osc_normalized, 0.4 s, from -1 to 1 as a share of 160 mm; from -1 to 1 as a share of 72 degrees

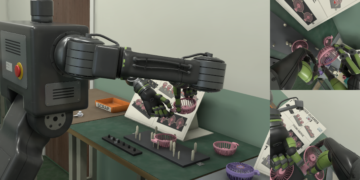R 573 -49 192, 29 12 -95, 88 36 31, 84, tips 12 -5 125, 20 93 127, 4 93 126, -10 43 56, -22 42 51. L 519 -42 164, -4 -100 -9, -41 -6 91, 1, tips 19 -34 106, 21 -54 108, 7 -45 62, -10 -43 56, -22 -41 51. Base. Camera -434 -1047 555, 60 77 -22, 80 -60 3

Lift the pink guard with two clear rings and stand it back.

[0.000, 0.000, 0.000, 0.000, 0.000, 0.000, -0.42, 0.000, 0.000, 0.000, 0.000, 0.000, 0.000, 0.000, 0.000, 0.000, 0.000, 0.000, 0.000, 0.000, 0.000, 0.000, -0.001, 0.076, 0.003, 0.000, 0.000, 0.000, 1.00, 0.000, 0.000, 0.000, 0.000, 0.000, 0.000, 0.000, 0.000, 0.000, 0.000, 0.000, 0.000, 0.000, 0.000, 0.000, 0.000, 0.000, 0.000]
